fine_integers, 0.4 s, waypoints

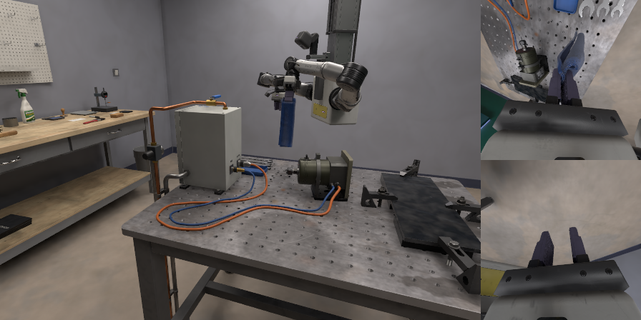R 320 -114 173, 0 0 -100, 55 -83 0, 30. L 400 323 280, 20 32 -93, -48 -79 -37, 6. Base. Camera 853 1721 443, -14 -94 -31, -99 15 0
32041,-11449,17333,-30056,-9027,5,3017,39974,32265,28019,-26697,7477,-1481,599,0,0,0

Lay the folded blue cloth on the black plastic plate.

32043,-11531,17341,-30065,-9029,7,3017,39975,32191,28008,-26676,7500,-1484,42,-11397,6351,-16
